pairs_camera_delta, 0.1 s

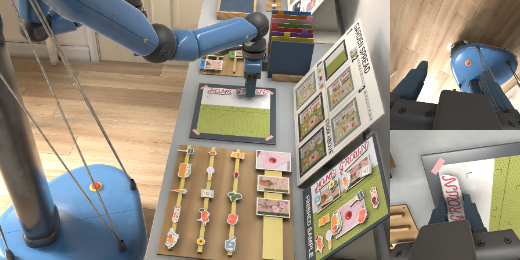R 170 -127 1529, 0 74 67, -6 67 -74, 31. L -205 -296 1695, 0 74 67, 23 65 -72, 94. Base. Camera 953, 0 -74 -67

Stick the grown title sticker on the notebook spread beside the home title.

R: position x=+0 y=+5 z=+4 rotation rx=+0.1 ry=+0.1 rz=-0.1 grip=-8 | L: position x=+0 y=+0 z=+0 | base forward=+0 left=+0 turn_left=+0.0
